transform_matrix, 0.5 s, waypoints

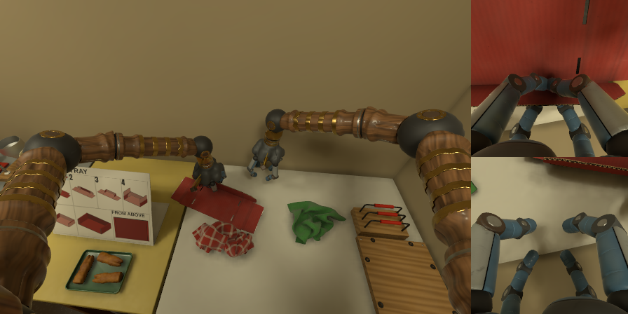R 768 -68 108, 2 8 -100, 85 52 6, 62, tips 0 -41 179, 41 0 179, 0 40 179, -41 0 179. L 726 159 32, 13 -5 -99, -38 92 -10, 0, tips 0 4 175, 9 -4 176, -4 -15 172, -16 -3 172. Base. Camera 120 7 864, 69 5 -72, 8 -100 0
right matrix: -0.522 0.853 0.020 0.768 0.851 0.519 0.082 -0.068 0.060 0.060 -0.996 0.108; gripper: 0.062; thumb: 0.000 -0.041 0.179; index: 0.041 0.000 0.179; middle: 0.000 0.040 0.179; ring: -0.041 0.000 0.179
left matrix: -0.915 -0.381 0.128 0.726 -0.390 0.919 -0.050 0.159 -0.099 -0.096 -0.990 0.032; gripper: 0.000; thumb: 0.000 0.004 0.175; index: 0.009 -0.004 0.176; middle: -0.004 -0.015 0.172; ring: -0.016 -0.003 0.172
base: 0.000 0.000 0.000

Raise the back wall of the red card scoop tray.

right matrix: -0.509 0.860 0.027 0.763 0.858 0.505 0.091 -0.065 0.065 0.070 -0.995 0.109; middle: 0.000 0.041 0.179; ring: -0.040 0.000 0.179
left matrix: -0.862 -0.489 0.135 0.762 -0.498 0.866 -0.041 0.167 -0.097 -0.103 -0.990 0.065; thumb: -0.001 -0.024 0.151; index: -0.030 0.000 0.143; middle: 0.006 0.010 0.154; ring: 0.007 0.004 0.157
